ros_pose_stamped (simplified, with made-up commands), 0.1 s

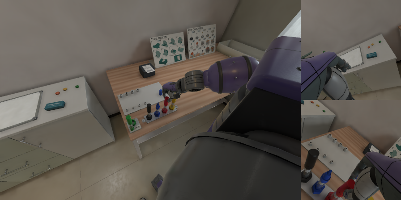R 305 -393 136, 1 0 -100, 98 -18 1, 10, tips 15 30 124, 15 64 125, 7 45 63, -10 43 56. L 447 265 445, 0 0 -100, -100 0 0, 96, tips 15 12 123, 21 -106 124, 4 -106 125, -13 -107 122. Base. Head -45 50. Camera 102 -54 579, 45 -45 -77, -71 -71 0
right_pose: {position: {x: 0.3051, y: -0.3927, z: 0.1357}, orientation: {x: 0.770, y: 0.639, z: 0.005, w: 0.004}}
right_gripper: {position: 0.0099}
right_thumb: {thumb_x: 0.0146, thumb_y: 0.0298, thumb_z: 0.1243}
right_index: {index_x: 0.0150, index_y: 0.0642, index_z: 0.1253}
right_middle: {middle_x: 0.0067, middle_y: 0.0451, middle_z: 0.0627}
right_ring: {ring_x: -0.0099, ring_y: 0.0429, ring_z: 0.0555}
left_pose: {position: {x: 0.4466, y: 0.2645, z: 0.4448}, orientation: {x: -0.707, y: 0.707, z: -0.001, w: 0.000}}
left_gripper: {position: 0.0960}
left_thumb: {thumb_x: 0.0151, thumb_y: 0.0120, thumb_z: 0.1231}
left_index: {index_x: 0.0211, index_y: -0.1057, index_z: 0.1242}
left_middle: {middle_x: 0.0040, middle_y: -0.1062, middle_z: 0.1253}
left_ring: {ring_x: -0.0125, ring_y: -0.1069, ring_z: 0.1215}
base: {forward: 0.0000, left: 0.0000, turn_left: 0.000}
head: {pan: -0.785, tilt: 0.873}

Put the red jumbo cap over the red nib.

right_pose: {position: {x: 0.3051, y: -0.3927, z: 0.1367}, orientation: {x: 0.770, y: 0.638, z: 0.005, w: 0.004}}
right_gripper: {position: 0.0111}
right_thumb: {thumb_x: 0.0147, thumb_y: 0.0289, thumb_z: 0.1243}
right_index: {index_x: 0.0151, index_y: 0.0647, index_z: 0.1250}
right_middle: {middle_x: 0.0067, middle_y: 0.0452, middle_z: 0.0628}
right_ring: {ring_x: -0.0098, ring_y: 0.0421, ring_z: 0.0560}
left_pose: {position: {x: 0.4466, y: 0.2645, z: 0.4449}, orientation: {x: -0.707, y: 0.707, z: -0.001, w: 0.000}}
